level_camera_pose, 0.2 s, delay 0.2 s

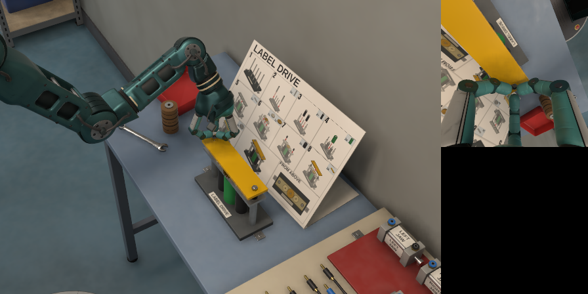R -9 1094 1046, -1 100 0, -83 0 56, 11, tips 0 -14 135, 11 7 135, -12 7 135. Base. Camera 1263, 0 74 68, 100 -1 0
R498774512499600500417500556011t500500500i500500500m500500500 B500500500

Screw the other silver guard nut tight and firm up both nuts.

R498774512500600500404500528007t500502500i497498499m502498499
